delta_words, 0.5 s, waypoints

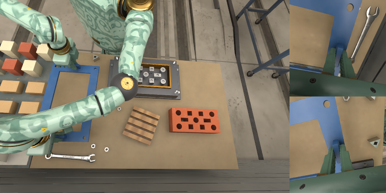R -263 567 328, 0 100 0, 2 0 100, 12. L -269 566 18, 0 100 0, -2 0 -100, 12. Base. Camera 691, 10 94 32, 99 -10 0

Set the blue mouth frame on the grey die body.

R up 4 away 1 tipaway 0 close 12 L up 5 away 1 tipaway 0 close 12 B499499535
